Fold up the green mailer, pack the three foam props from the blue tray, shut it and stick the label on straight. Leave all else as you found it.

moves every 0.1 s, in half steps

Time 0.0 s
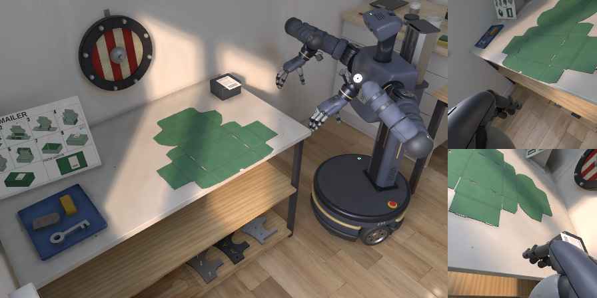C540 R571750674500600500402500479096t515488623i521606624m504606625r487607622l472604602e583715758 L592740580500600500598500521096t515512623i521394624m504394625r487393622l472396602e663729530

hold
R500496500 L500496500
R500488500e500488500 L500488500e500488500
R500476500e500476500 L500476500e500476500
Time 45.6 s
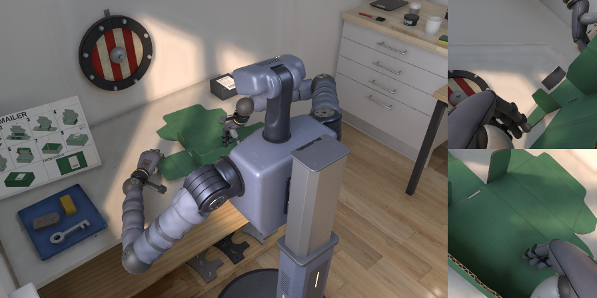C540 R500774590512596476442526577094t516494624i521603625m503603625r488603622l472602603e589706595 L426769563512569571473571435025t510477626i521438626m504438625r487437622l472435609e426755437

L540410526497518492500t514488498i500498500m500498500r500498500l500498500
L556408541495524488500t514488497
L568416549495526488500t511495498i500496500m500496500r500496500l500496500
L576430555494526490500t506500499e482480578
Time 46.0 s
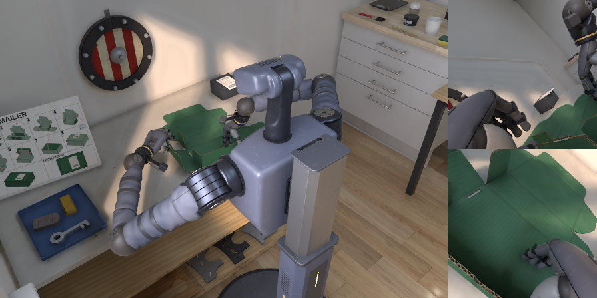C540 R501774590512596476442526577094t516494624i521603625m504604625r488603622l472602603e589706595 L439749571528570565466571438017t522467623i521435626m504435625r487434622l472432609e416745446

Rm503504502 L574444554494524490500t503503500i500497500m500496500r500497500l500497500
Rm503504502 L536442540495514493500t500506500i500496500m500496500r500496500l500496500
R505530494t499501500 L493438523t498507500
L482458514498490499500t496506501
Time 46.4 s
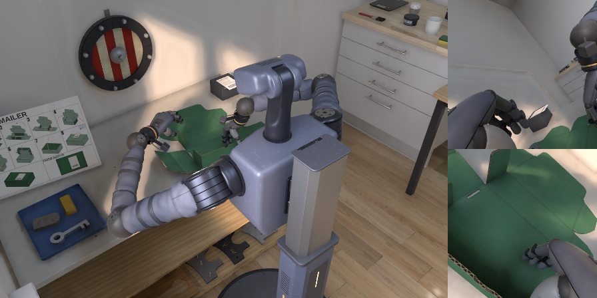C540 R501774590512596476442526577094t516494624i521603625m505603625r488603622l472602603e589706595 L445736578536571561464570439028t522473623i522431626m504430625r487430622l472428609e413740459

L491488513496480500500t494504501
L497502514496476500500t494502501
Rt499501500 L501502516497476501500e492486494
L508500515497478501500e532548511
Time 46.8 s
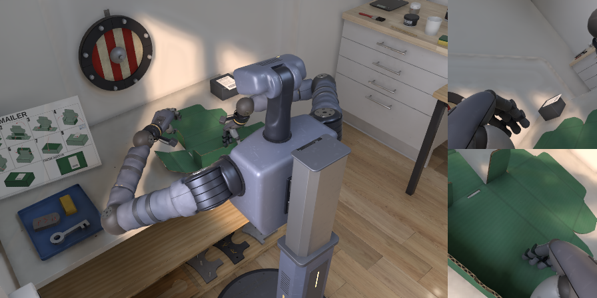C540 R501774590512596476442526577093t516495623i521603625m504603625r488603622l472602603e589706595 L445735580524573564475569432031t516476624i522430626m504430625r487430622l472428609e410735458

Rt499500500 L505500518497474501500t499503500i499497500m500497500r500497500l500497500e594622535
Rt499500500 L495504520496466500500e646648560
Rm502505501 L489506522492460498500t500502500i500498500e667622573
L491508522492456498500e666584579
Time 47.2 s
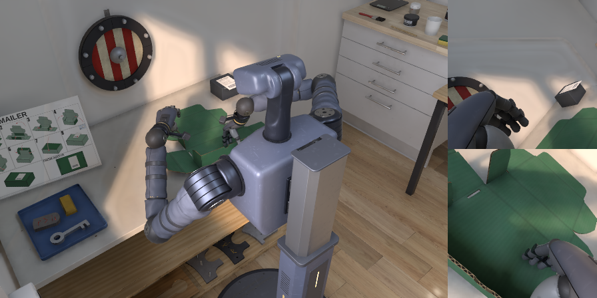C540 R501774590512596476442527577094t515494623i521603625m504603625r488603622l472602603e589706595 L445735583509575566494566425036t515479624i521428626m504427625r487427622l472425609e437761469

Rm502506501 L495506524491452500500e671552583
L496504522491458500500e643524572
Rm502506502 L497504514493476501500e575506539
Le522500511
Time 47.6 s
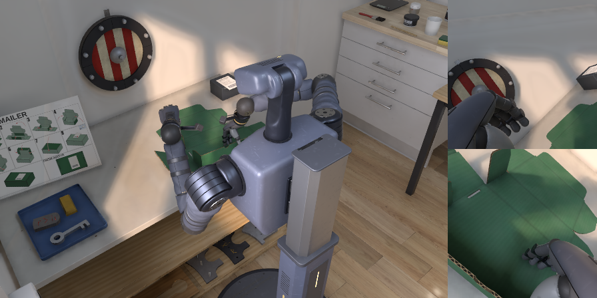C540 R501774590511596476442526577095t515494623i521603625m504603625r488603622l472602603e588706595 L444735586493578562513562423036t515479625i521428626m504427625r487427622l473425609e465768483

L496504505
hold
hold
hold
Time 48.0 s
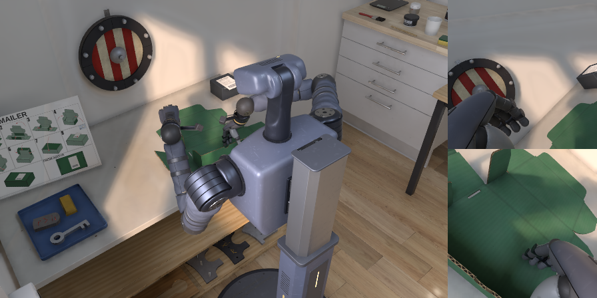C540 R501773590512596476442526577095t515494623i521603625m504603625r488603622l472602603e588706595 L444735586493578562512562423036t515479625i521428626m504427625r487427622l473425609e465768483

hold
Rm503506501
L498504508
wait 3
Rt500501501m503506501
hold
hold
Rt501503501
Rt501503500
hold
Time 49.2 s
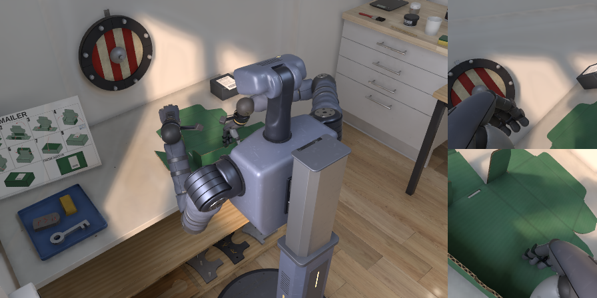C540 R501774590512596476442526577094t516494623i521603625m504604625r488603622l472602603e589706595 L444735586493578562512562423036t515479625i521428626m504427625r487427622l473425609e465768483

Rt500502500
hold
hold
hold
Rm502506501
Rt499501500
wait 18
Rt500502501
hold
hold
hold
hold
hold
hold
hold
hold
hold
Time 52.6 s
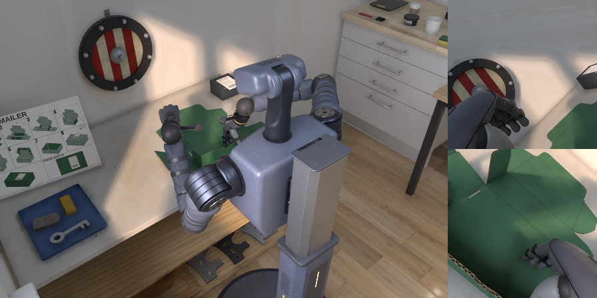C540 R501773590512596476442526577095t515493624i521603625m504604625r488603622l472602603e589706595 L444735586493578562512562423036t515479625i521428626m504427625r487427622l473425609e465768483

hold
hold
hold
Rm503505502
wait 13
Rt500501500m502505501 L497502505500502500500
L501500507502504501500
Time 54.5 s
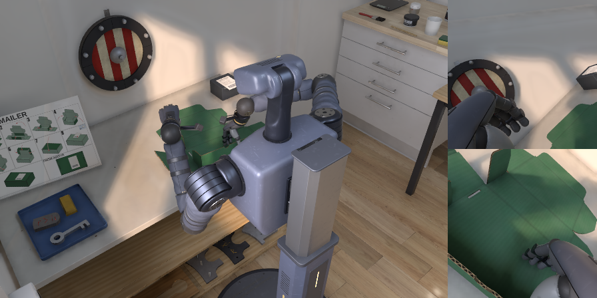C540 R501774590511596476442526577095t516494624i521603625m504604625r488603622l472602603e589706595 L444735586493578563511563423036t515479625i521428626m504427625r487427622l473425609e465768483

L506500510504506502500
L513498515504510502500
L518492518505512504500
L522488519508516506500
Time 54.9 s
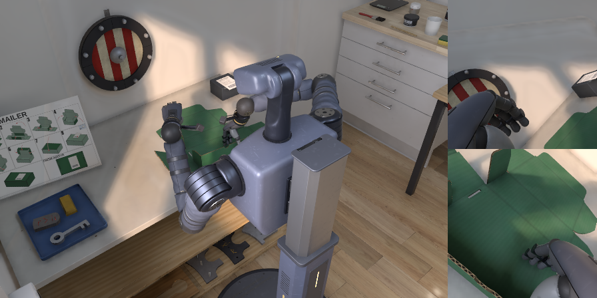C540 R501774590511596476442526577094t516494624i521603625m504604625r488603622l472602603e589706595 L448733589496575566503566425036t515479625i521428626m504427625r487427622l473425609e464767483

L527486522513518506500e496498505
L530484521513520506500e497498505
Rm503504501 L533480523514522507500e491496505
L536476522517524506500e487494505
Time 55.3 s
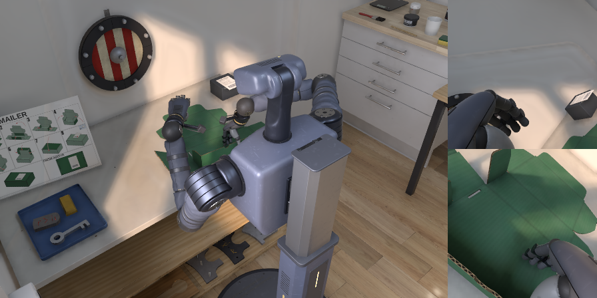C540 R501774590511596476442526577094t516494624i521603625m504604625r488603622l472602603e589706595 L456728593504567574488574434036t515479625i521428626m504427625r487427622l473425609e462766485

R505530494 L537474520519524507500e485494504
L537470520523524507500e484492506
L537468520525524503500
L534464517526522502500
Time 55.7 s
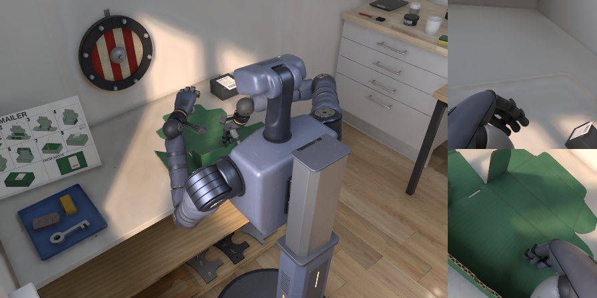C540 R501774590512596476442526577095t516494624i521603625m504604625r488603622l472602603e589706595 L465719596515553583474583451036t515479625i521428626m504427625r487427622l473425609e459765486

Rm502504502 L530462517527518500500
L523462516528516498500e479490506
L517460515529514496500e475488506
L508460515528510493500e477488506
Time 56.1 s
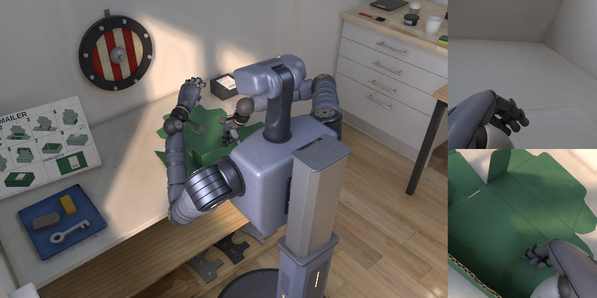C540 R501774590512596476442526577095t516494624i521603625m504604625r488603622l472602603e589706595 L471709599526534590471592474036t515479625i521428626m504427625r487427622l473425609e454762487

L501462516525504490500e479488506
L491466518523500489500e479486506
Rm502503502 L481470522520496486500e479486507
L469476527515492483500e479484507
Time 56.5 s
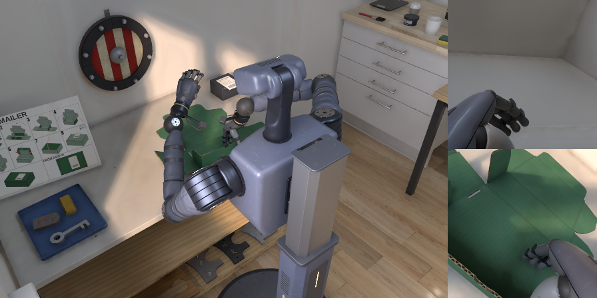C540 R501774590512596476442526577095t516494624i521603625m504604625r488603622l472602603e589706595 L468700602527516595480598489036t515479625i521428626m504427625r487427622l473425609e449759489

L460486532511488483500e479484507
Rt499501500m502503503 L452496534506484483500e479484506
L444508537498480481500e479484506
L440518542491478482500e478484505
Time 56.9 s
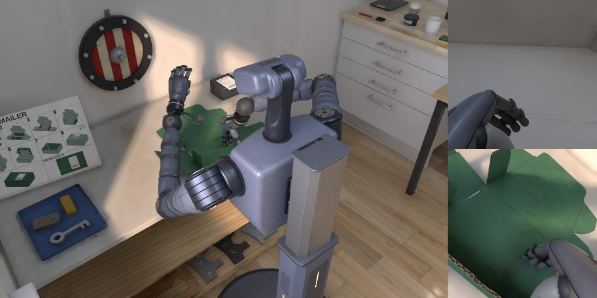C540 R501773590511596476442526577094t516494624i521603625m504603626r488603622l472602603e589706595 L457699609516511598495599490036t515479625i521428626m504427625r487427622l473425609e445755490

L437532543486476484500
L434546544480476486500e478482505
Rm502504501 L437556543473476487500e476480504
L440570540467478490500e478480505
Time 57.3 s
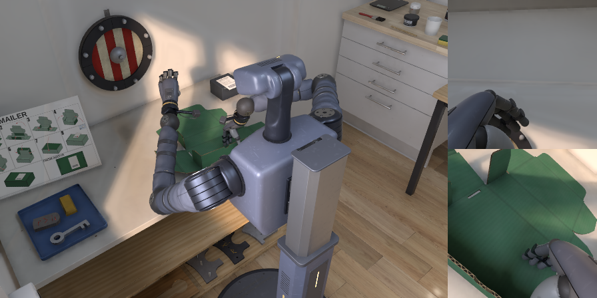C540 R501773590511596476442526577094t515494624i521603625m504603626r488603622l472602603e589706595 L443710617500527596508596473036t515479625i521428626m504427625r487427622l473425609e440751492

L443580535461482492500e479480503
L448586528459484493500e479480503
L456590521458488495500e479480503
L461592512455492496500e479480501
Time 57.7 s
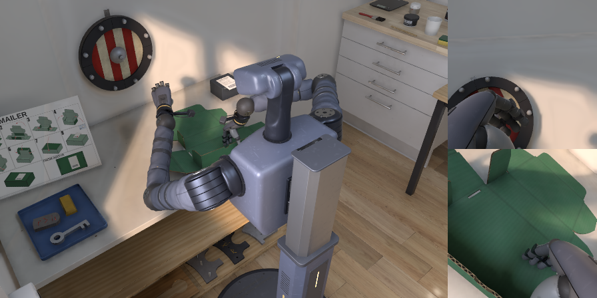C540 R501773590511596476442526577094t515494624i521603625m504604625r488603622l472602603e589706595 L432729621491555583516583447036t515479625i521428626m504427625r487427622l473425609e435747492

L469592505454496498500e481480502
L477592498453500500500e481482502
L484584492455504496500e483482503
L492562494463506484500e488480507
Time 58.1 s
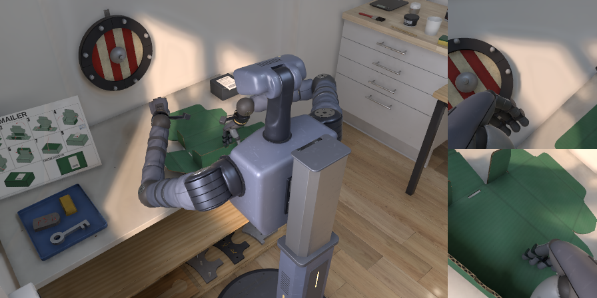C540 R501773590511596476442526577094t515494624i521603625m504603625r488603622l472602603e589706595 L428748619494579560518560422036t515479625i521428626m504427625r487427622l473425609e431743493

L498538495469504472500e490480511
Rm503504501 L507522495474504467500e492480512
L513514495477506469500
L515510496479506470500
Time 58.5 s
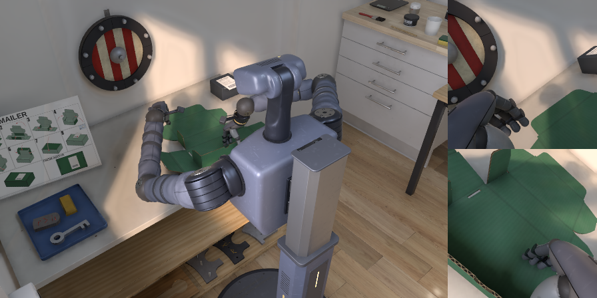C540 R501774590511596476442526577094t515494624i521603625m504604625r488603622l472602603e589706595 L431753616516588544526540412036t515479625i521428626m504427625r487427622l473425609e430739495

L518506495481508471500
L521502494484508474500
L521498494486508478500
L519498494488510479500
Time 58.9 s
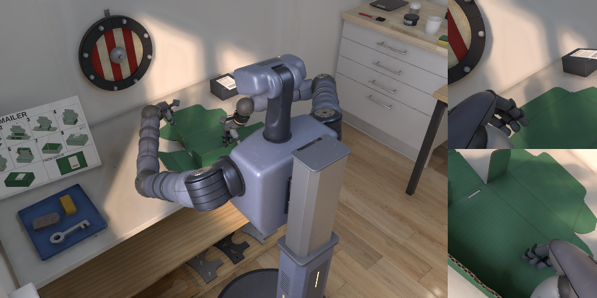C540 R501774590512596476442526577094t515494624i521603625m504604625r488603622l472602603e589706595 L437752613535588533526524407036t515479625i521428626m504427625r487427622l473425609e429736497

L516496494489510481500e495486506
L513496495492508485500e492486503
Rm502503502 L510496498493506488500
L509498500494504490500
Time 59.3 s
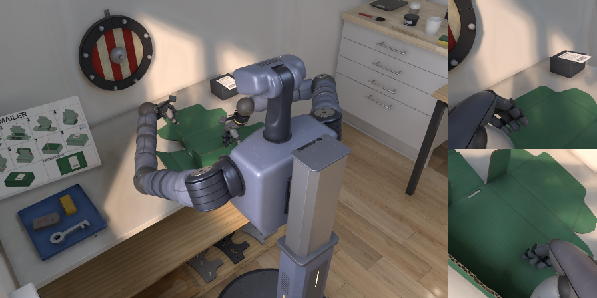C540 R501774590512596476442526577094t515494624i521603625m504604625r488603622l472602603e589706595 L440750611546585525523516404036t515479625i521428626m504427625r487427622l473425609e428733498

L506498501496504494500
L504502502
L500502504499502497500
hold
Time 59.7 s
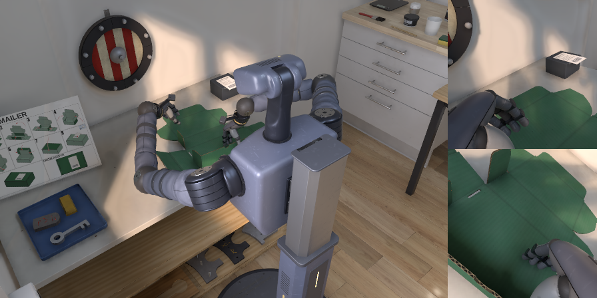C540 R501774590512596476442526577094t515494624i521603625m504604625r488603622l472602603e589706595 L442749610549584523522514403036t515479625i521428626m504427625r487427622l473425609e428733499

hold
hold
hold
L496506503
hold
hold
hold
Rm502503502
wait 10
Rt500501500
hold
hold
hold
hold
hold
hold
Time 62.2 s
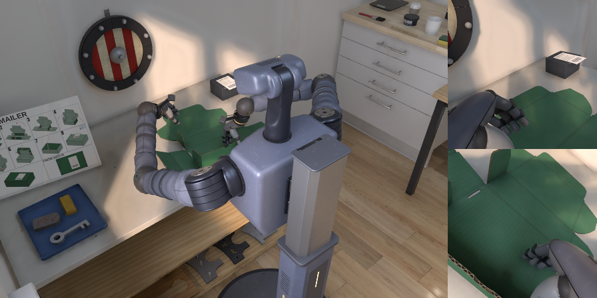C540 R501774590512596476442526577095t516494623i521603625m504603625r488603622l472602603e589706595 L441749610549584523522514403036t515479625i521428626m504427625r487427622l473425609e428733499

hold
hold
hold
hold
hold
Rm501504502
hold
hold
hold
Rm502504502
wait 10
Rm503505502
hold
hold
hold
Rm502505501
hold
hold
hold
hold
hold
Rm502505501
hold
hold
hold
hold
hold
L497514501t500503500i500497500m500498500r500498500l500498500
L498524499m500497500r500497500l500497500
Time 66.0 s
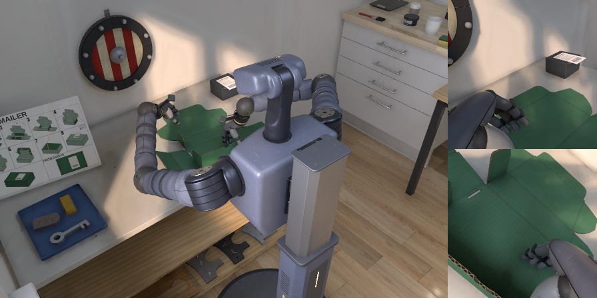C540 R501774590512596476442526577095t516494623i521603625m504603625r488603622l472602603e589706595 L441750610549584523522514403037t515479625i521427626m504427625r487426622l473424609e428733498

L497526496t500507500i500494500m500494500r500494500l500494500
Rm502505501 L499526497t500503500i500497500m500497500r501497500l500497500
L499526497t500507500i500493500m500493500r501493500l500493500
L498526499498502499500t500503500i500497500m500497500r500497500l500497500
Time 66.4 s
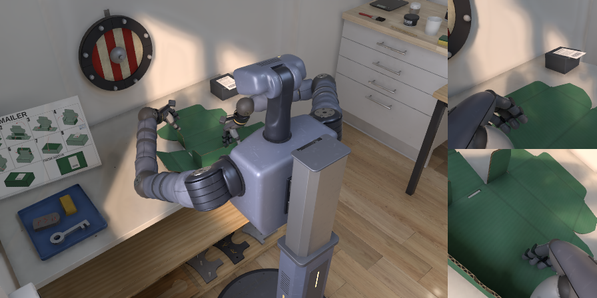C540 R501774590512596476442527577095t516494623i521603625m504604625r488603622l472602603e589706595 L441755608549584523522514403049t515485625i521421626m504421625r488421622l472418609e429736496

L498526499496500498500t500507500i500493500m500493500r500493500l500494500
L498526499495498496500t500503500i500497500m500497500r500497500l500498500
L498526499493498492500t500507500i500494500m500494500r500494500l501497500
L497526501491496491500t500504500i500497500m500497500r500497500l500497500
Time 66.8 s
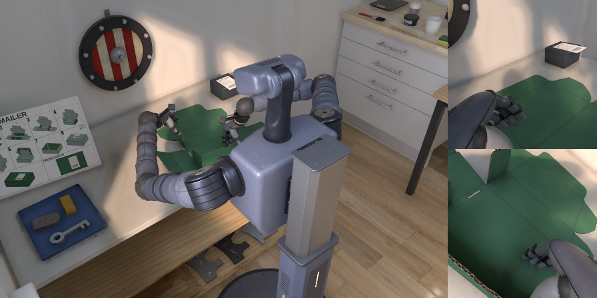C540 R501774590512596476442527577095t516494623i521603625m504604625r488603622l472602603e589706595 L441760607552583521523510403061t515491625i521415626m504415625r488414622l473413609e429738496

L498526504489496490500t500506500i500495500m500495500r500495500l500497500
L500528504488494488500t500504500i500496500m500496500r500496500l500496499
L500526504486494487500t500505500i500495500m500495500r500495499l500496498
Rm502505502 L498528504486494489500t500504500i500495500m500495500r500495499l500495498
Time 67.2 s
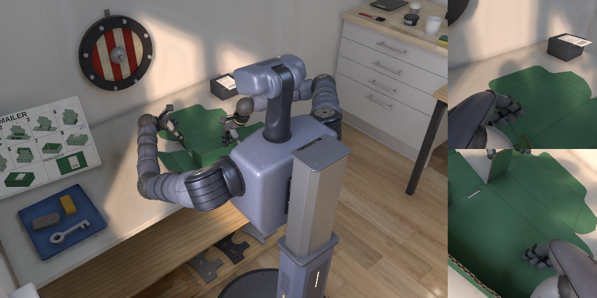C540 R501774590512596475442527577095t516494623i521603625m504604625r488603622l472602603e589706595 L442765606558580516527500404073t515497625i521409626m504409625r488409622l473409608e431738497

L497526505486494487500t500504500
L499526502488494488500t500505500i500496500m501495500r500496500l499494498
L508518484492496494500
L518506469496498498500t500504500i500496500m500495500r500495500l499495498
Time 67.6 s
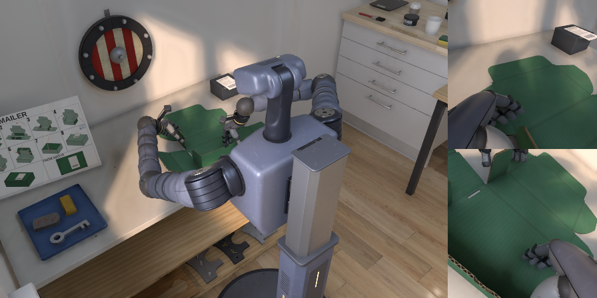C540 R501774590512596476442526577095t516494623i521603625m504603625r488603622l472602603e589706595 L443769605563576512530490405084t515503625i522404626m504404625r487404621l472404606e432739497

L520488463
L518476462t500504500i499496500m500496500r500495500l500496498e475510459
L522468460
L527466453t501504499i500496499m500496500r501497500l500496498
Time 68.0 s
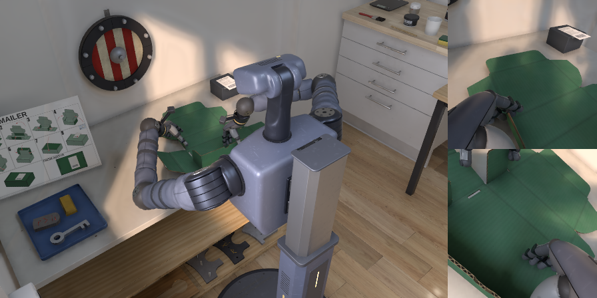C540 R501774590512596476442527577095t516494623i521603625m504603625r488603622l472602603e589705595 L448763595563576513531490406094t514508624i521399626m505398625r486394621l472399604e427742488

L532474444r501500501
Rm502507501 L535482442t500504499i500496499m499496500r502503502l500497498
L535496442t500503499r503507504
L535510442r503512505
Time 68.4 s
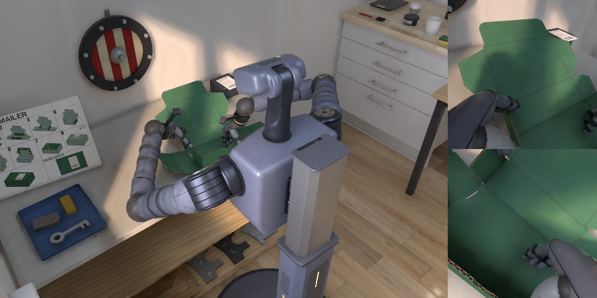C540 R501774590511596476441526577095t515493623i521603625m505603625r488603622l472602603e589705595 L454758583563577514532492406096t515512623i521395625m505391625r487379616l472397603e423745477

Rm501507501 L535526446m498502500r501516506
L531538455r500523508
Rt501502501 L522538473m497504500r499523509
Lm496503500r496525510
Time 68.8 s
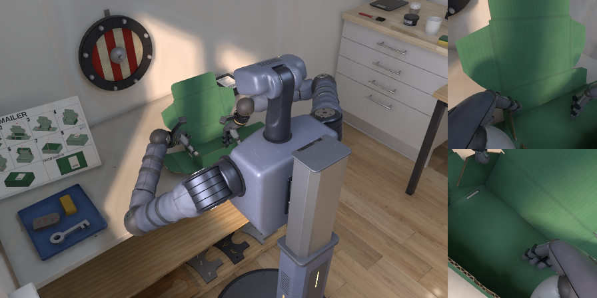C540 R501773590512596476441527577095t515494623i521603625m504604625r488603622l472602603e589706595 L460758573561577518532496406096t515512623i521396625m507393625r493378615l473398603e423749468

Rm501506501 Lr497527509
Lm495500500r496529509
Rm501505501 L502532505m495498500r495530508
Lm494494500r496505501
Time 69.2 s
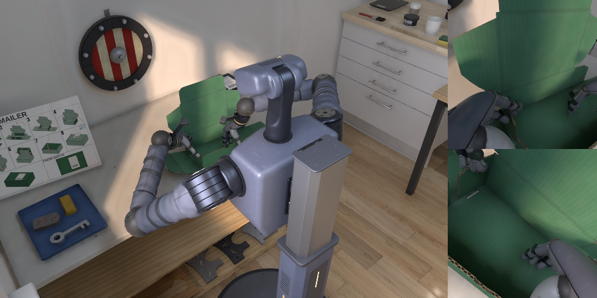C540 R501773590511596475441526576095t516494624i521603625m504604625r488603622l472602603e589706595 L461760572562577515531494405096t515512623i521396625m507398625r488405624l473398603e423750468

Rt501501500 Lm494495500r499496500
Lm498497500r501489498
Rm500505502 Lm498502500l500499499
Li498498499m498524498r501505499l500501501
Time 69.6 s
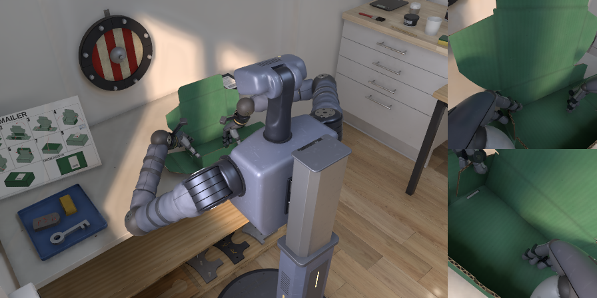C540 R501773590511596475441527576095t516494623i521603625m504604625r488603622l472602603e589706595 L461760573563577514531492405096t515512623i521396625m509393625r487401623l473398603e423749469

Lm496552482r501533492l502526506
Li497498499m497559460r503556466l505553493
Rt500502500 Lm499538456r503548450l507559466
Li496498499m501513473r502523457l504534452
